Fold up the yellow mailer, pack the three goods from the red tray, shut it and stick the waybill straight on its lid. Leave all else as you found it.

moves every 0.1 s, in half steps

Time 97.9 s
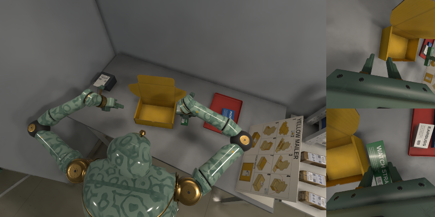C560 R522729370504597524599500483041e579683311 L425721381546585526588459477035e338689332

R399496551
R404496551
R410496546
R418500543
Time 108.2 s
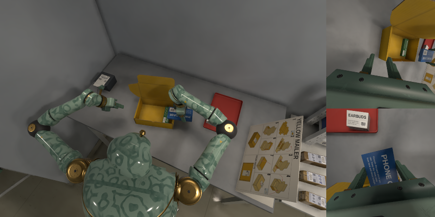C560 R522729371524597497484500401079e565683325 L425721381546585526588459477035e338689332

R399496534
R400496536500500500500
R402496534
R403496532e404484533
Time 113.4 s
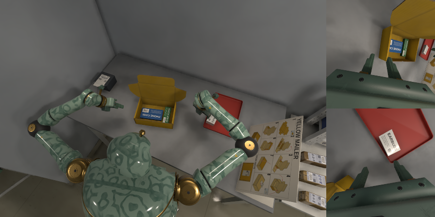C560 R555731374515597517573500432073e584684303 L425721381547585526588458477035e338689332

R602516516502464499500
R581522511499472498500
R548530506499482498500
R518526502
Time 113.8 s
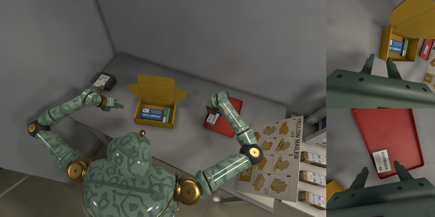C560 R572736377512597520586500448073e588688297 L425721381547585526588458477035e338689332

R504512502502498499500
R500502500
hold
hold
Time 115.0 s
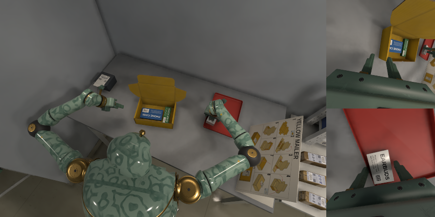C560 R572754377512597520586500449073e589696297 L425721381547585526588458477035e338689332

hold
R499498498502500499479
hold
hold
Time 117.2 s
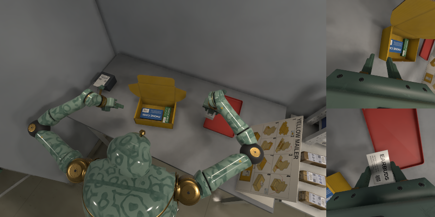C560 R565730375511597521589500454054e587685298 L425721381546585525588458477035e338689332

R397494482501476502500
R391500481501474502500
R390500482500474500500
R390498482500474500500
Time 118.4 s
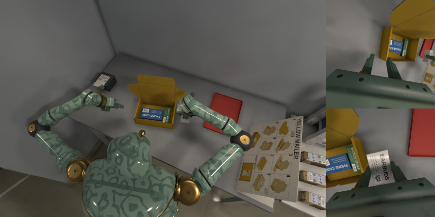C560 R523729370504597524598500483054e578682312 L425721381546585526588459477035e338689332

R399498534500498500500
R395496535
R395496532
R395496532
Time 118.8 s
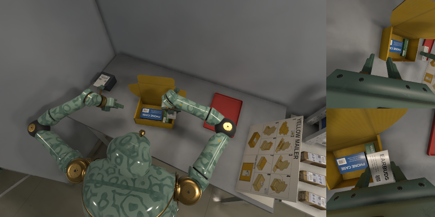C560 R505728377504597523599500483054e561680327 L425721381546585526588459477035e338689332

R396496534502500499500
R399498534
R409500530
R422504525
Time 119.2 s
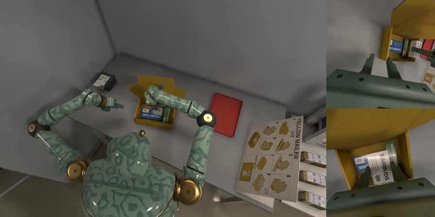C560 R483728384504597523599499483054e542679336 L424721381546585526588459477035e338689332

R450518516
R476534507
R494552502
R500566500
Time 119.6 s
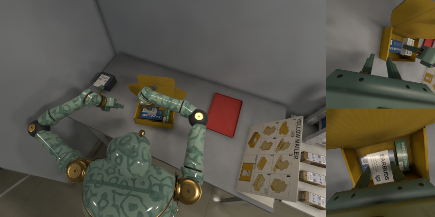C560 R474734387504597524599500483054e535683339 L425721381546585526588459477035e338689332

R502566499
R502558499
R502544499
R499532498
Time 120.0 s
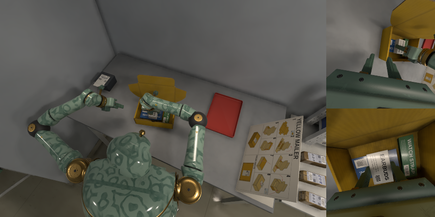C560 R474748387504597524599500483054e536691340 L425721381547585526588458477035e338689332

R499516498
hold
R502502499
hold
R500498500
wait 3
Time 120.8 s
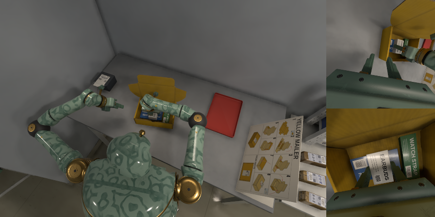C560 R474750387504597524599500483054e536692340 L425721381547585526588458477035e338689332

R500498497500500500508 L501488504503510505525
R500494497 L501478512507520507500
R502472499 L502472513509524509500
R500444500 L502472513510524510500
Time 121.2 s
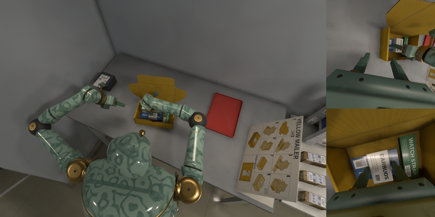C560 R474749387504597524599500483062e536691340 L425719383546586524587462468060e340687334

R500416497 L502472513510524510500
R502404496500498500500 L500472514510522510500
R514418495500494500500 L500472514510522510500
R528440490503488500500 L502474513510524510500
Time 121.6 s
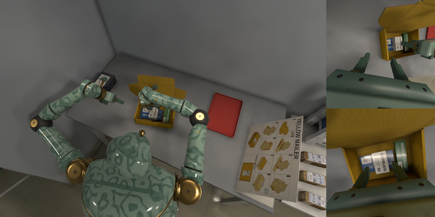C560 R475731386504597524599500485062e536680338 L425712386543588522582473449060e343683337

R555446484504476502500 L502474513509524509500
R578446475504468502497 L502474513507522510500
R589442470507462503500 L500472514510522510500
R589442470507462503500 L503474515510524510500
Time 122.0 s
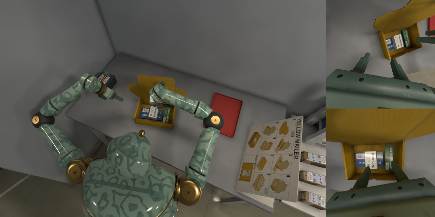C560 R489719382496596528600502506059e553675330 L425707390540589520573482435060e347679340

R589442470504462502500 L501476516510524510500
R589442470504462502500 L501476516509524509500
R589444470504462502500 L503478515509524509500
R589442470506462501500 L504478517507524507500
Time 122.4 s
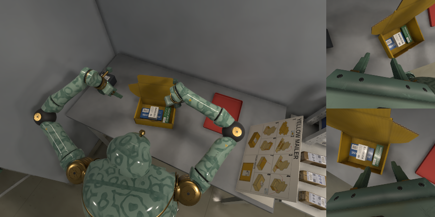C560 R505708377488595530595503531059e571673316 L425703393538591519563490423060e351676342

R586446476506462501500 L505482518507524507500
R580454488504464502500 L504486519506524505500
R565470506504468502500 L505488521506526505500
R548486523504472502500 L507490520505526504500
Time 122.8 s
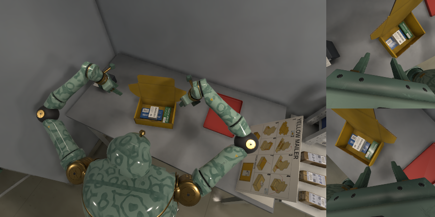C560 R524698373477593529582502557059e579673305 L426699398537592515546497411060e356673344

R532496539503470500500 L508494521507526503500
R518500546504466499500 L511496522506526501500
R508502546504464499500 L511498522504526502500
R503504542503462498500 L512500524503526500500
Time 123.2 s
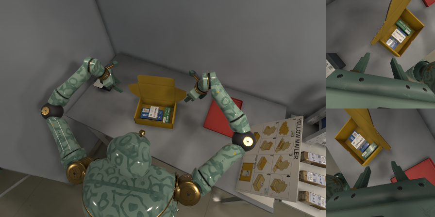C560 R529697381471592526569501573059e577674309 L428698402538592512530500405060e361672347

R498504538503462498500 L512502524503526500500
R495504538504462499500 L512502524503526500500
R495504538504462499500 L513502522503526500500
R495504535503464498500 L512502521504524499500
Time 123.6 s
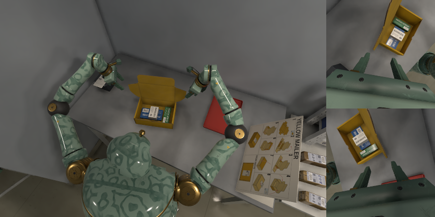C560 R529699391465592518543499590059e570673317 L431699408539592505508502400060e368671351

R496502522502476499500 L506502513502516499500
hold
hold
hold
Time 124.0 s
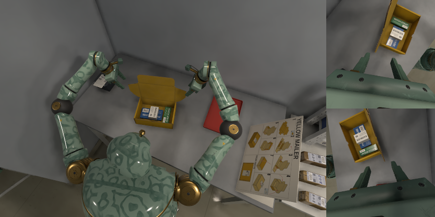C560 R528699394463592515533498594059e566672320 L432700409540592502501502400060e371671352

hold
hold
R491520501 L508520501
R482542505 L517542503
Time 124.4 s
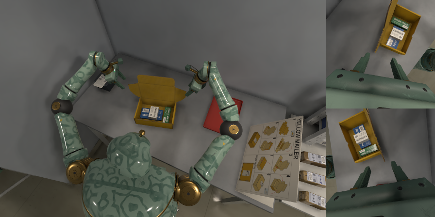C560 R527700394464592515533497594059e567673320 L432701410540592503501502400060e371672352

R477556509 L521556505
R480550509 L518552505503502500500
R486528505 L510530500
R494508499 L503510498500500500500
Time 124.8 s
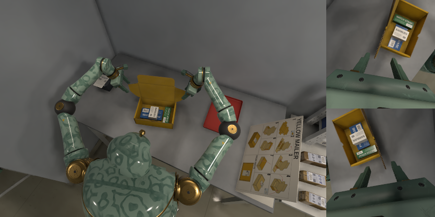C560 R524710396464592515533498594059e567679322 L436711411539592503500503400060e371677354

hold
R500498497502500499460 L499498498500500500460
R500498500502500499460 L500498500500500500460
R500498500500500500460 L500498500500500500460
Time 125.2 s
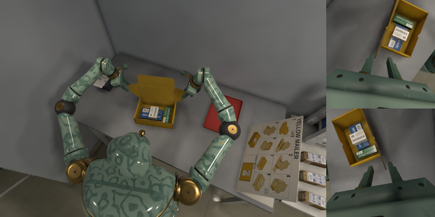C560 R523710396464592515533497594042e567679322 L436711411539592503501503400036e371677354

R500498497500500500474 L500498497500500500479
hold
hold
hold
hold
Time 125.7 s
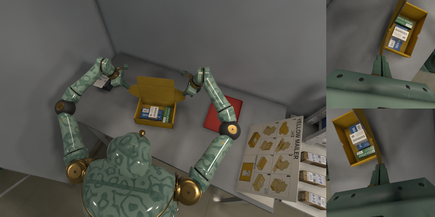C560 R523710396464592515533497595002e567679322 L436711410539592502500503400002e371677354

hold
hold
R497498492501516502500 L500500493502482499500
R492500486501532502500 L501500484502466499500
R489500481503540500500 L502502479502460499500e467498484
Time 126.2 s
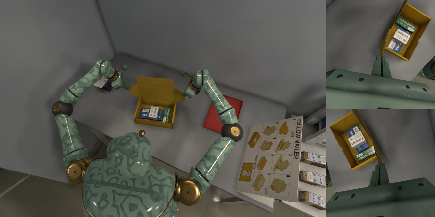C560 R522710394466592521546497589002e570679320 L436711408539592509516504401002e368678353

R489500481501540502500 L504502478499462498500
R487500482501538502500 L505502479499462498500
R487500482502538503500 L507502478500460500500
R486500483502538503500 L507502478502460499500
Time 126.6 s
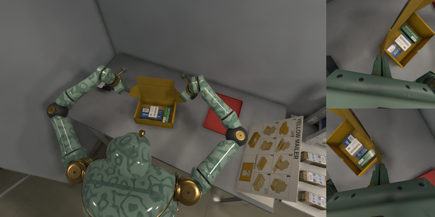C560 R520711390472591531569496572002e574680316 L438711404536591521543504410002e363677350

R484500484502540503500 L508504477502460499500
R484500484501540502500 L509504479499462498500
R484500484501538502500 L511504480499462498500
R482502485502538503500 L512504482499462498500
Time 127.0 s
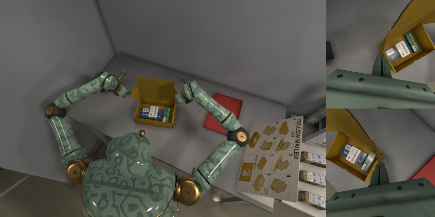C560 R517711387481590540587496550002e575680314 L440712400531590532566504425002e361676349

R481502487502540503500 L513504481500460497500
R480500489502538503500 L515504482500460497500
R479500491502538503500 L514504485499460498500
R480500492502538503500 L515506487499462498500
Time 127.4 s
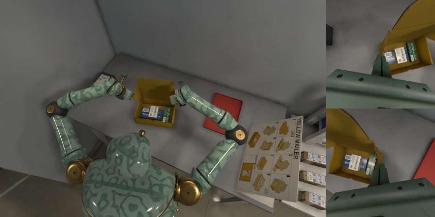C560 R513711385490589545596497527002e573678316 L443712397523589540582504444002e364674350

R478500493502538503500 L515506487500460497500
R478500493502538503500 L516506489499460496500
R478502493504538502500 L518506487499460496500
R478504493507538503500 L518508487502462496500
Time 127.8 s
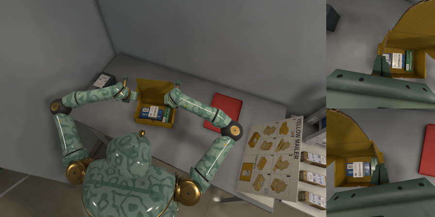C560 R508712384504587549600499495002e568675320 L447712394513587548596501472002e370671352

R480506492511534505500 L514512485507464495500
R481514484520524501500 L508520480515472494500
R487522475528514498500 L500528473527482493500
R491528470534504496500 L495534472533494494500
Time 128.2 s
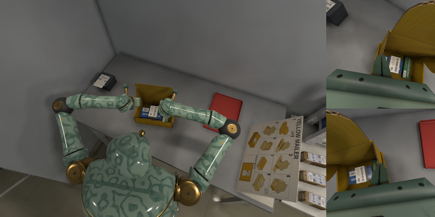C560 R505715380512577562598501479002e566675321 L449716389508577563599499488002e373670352

R497532471534498493500 L490536472534500496500
R499532471533494491500e506492491 L489538474533504499500
R500530473530492491500e503484490 L488536476532508500500
R502518482518494495500e501488494 L491524484517506500500
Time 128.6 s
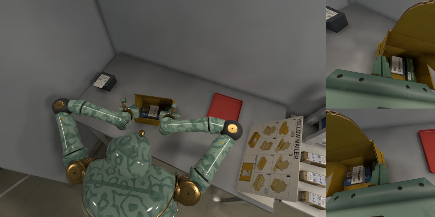C560 R505722374513559580599499484002e567674320 L447723384514558580598500483002e371672353

Re499496498 Le504496499
L497504500498498501500
hold
hold
L500500500500500500500
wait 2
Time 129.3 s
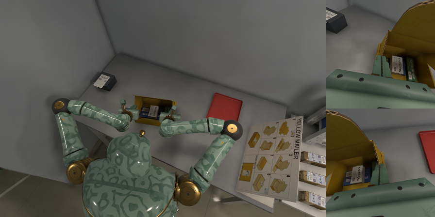C560 R505722374513558580599499485002e567674320 L447723384515557581598500482002e371672353

hold
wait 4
L499498498500500500516
hold
hold
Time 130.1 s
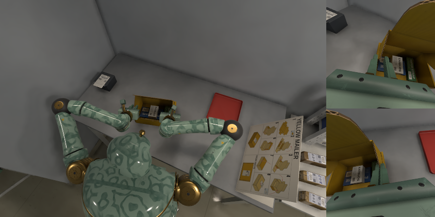C560 R505722374513559580599499485002e567674320 L447723384515558580598500482018e371672353

hold
hold
L499488491491496501500
L493468476480496502500
L484456477473494500500
